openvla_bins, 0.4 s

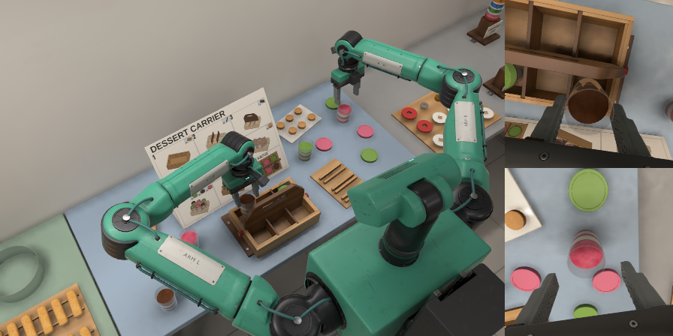R 336 -256 1630, 11 69 72, 84 -45 30, 74. L -17 87 1357, 11 68 73, -84 46 -30, 53. Base. Camera 1280, -3 -60 -80

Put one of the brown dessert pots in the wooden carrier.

128 142 144 128 128 128 172 128 151 151 128 127 129 111 128 128 128
